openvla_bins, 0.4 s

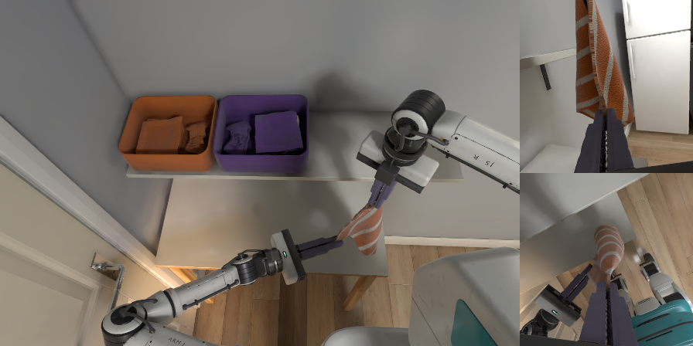R 251 58 754, 3 57 82, 78 50 -38, 3. L 206 184 941, 95 -23 21, 31 81 -50, 3. Base. Camera 1923, -8 -51 -86

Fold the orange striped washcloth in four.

133 128 128 126 121 141 10 123 126 124 128 119 136 10 128 128 128
